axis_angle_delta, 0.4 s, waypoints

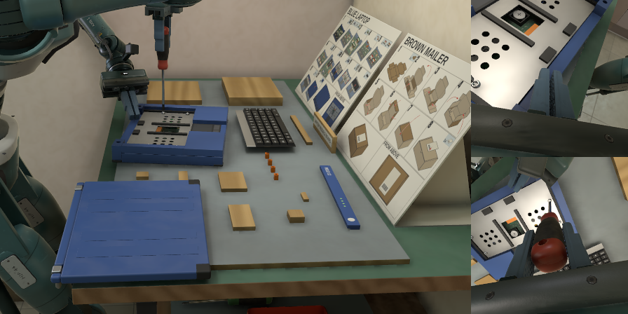R 359 137 208, -1 0 -100, 47 89 -1, 33. L 283 107 49, 14 -82 -56, -99 -16 0, 3. Base. Camera 151 -1304 506, 25 90 -37, 97 -25 3

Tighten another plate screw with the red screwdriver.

right position: -0.1 -1.1 0.7; rotation: 0.00 0.03 1.00 13.3; gripper: 1.8
left position: 0.0 0.2 -0.6; rotation: 0.83 0.55 -0.05 1.0; gripper: 0.7
base: 0.0 0.0 0.0
